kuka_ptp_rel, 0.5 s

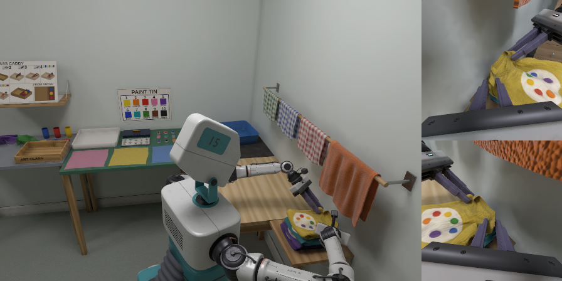R joints 107 59 -115 107 -122 26 -135, 634 -202 95, 75 39 -53, 46 -89 0, 24. L joints 82 8 -66 43 104 -60 -47, 684 -66 97, 25 -75 -62, -95 -32 0, 24. Torso joints 209. Base. Camera -377 -773 1024, 46 77 -44, 86 -50 2

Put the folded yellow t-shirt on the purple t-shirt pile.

R: PTP_REL {A1 3.32, A2 -0.60, A3 -4.38, A4 -4.03, A5 7.97, A6 -3.75, A7 -7.23}
L: PTP_REL {A1 3.21, A2 -7.15, A3 2.61, A4 -17.00, A5 2.06, A6 -3.73, A7 -9.63}
